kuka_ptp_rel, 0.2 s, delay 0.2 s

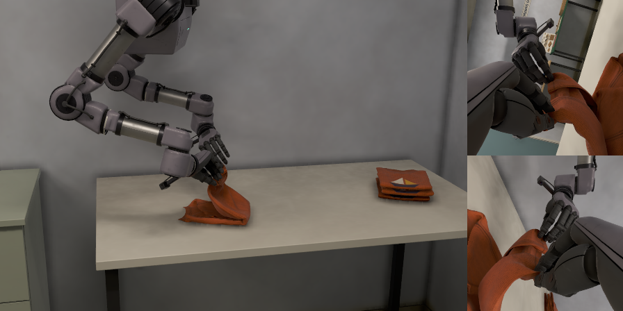R joints -47 4 123 78 -62 -136, 172 -79 143, 58 40 -70, -17 91 38, 0, tips 15 42 125, 21 54 126, 5 53 127, -11 47 122, -28 48 109. L joints -45 3 122 76 -66 -134, 177 71 143, 56 -43 -71, 20 90 -38, 0, tips 14 -45 124, 22 -59 127, 5 -60 125, -11 -51 122, -29 -52 109. Torso joints 648. Base. Camera 343 -1796 730, -6 96 -28, 100 7 1

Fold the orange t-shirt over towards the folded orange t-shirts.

R: PTP_REL {A1 -0.52, A2 -0.32, A3 -2.94, A4 1.69, A5 1.12, A6 -4.40}
L: PTP_REL {A1 -0.57, A2 0.14, A3 -2.71, A4 1.52, A5 1.18, A6 -3.97}
